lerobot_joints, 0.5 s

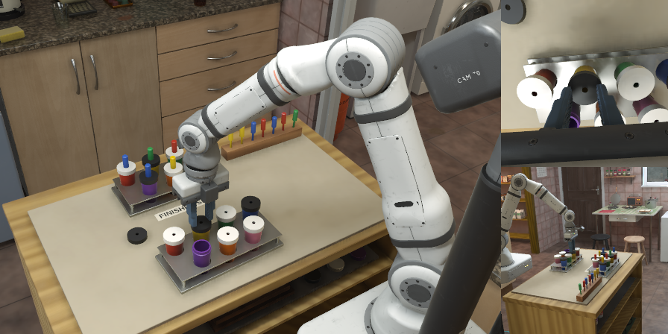R joints -30 21 114 0 45 27, 469 235 1011, 1 1 -100, 4 -100 -1, 30. Torso joints 539. Base. Camera -305 631 1815, 66 -44 -61, -53 -85 5
{"j1.pos": -29.8, "j2.pos": 21.2, "j3.pos": 113.6, "j4.pos": 0.3, "j5.pos": 44.6, "j6.pos": 27.1, "grip.pos": 28, "t1.pos": 539.1, "forward.pos": 0.0, "left.pos": 0.0, "turn_left.pos": 0.0}

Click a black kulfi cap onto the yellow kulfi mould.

{"j1.pos": -29.8, "j2.pos": 23.2, "j3.pos": 114.1, "j4.pos": 0.3, "j5.pos": 42.1, "j6.pos": 27.1, "grip.pos": 28, "t1.pos": 538.9, "forward.pos": 0.0, "left.pos": 0.0, "turn_left.pos": 0.0}
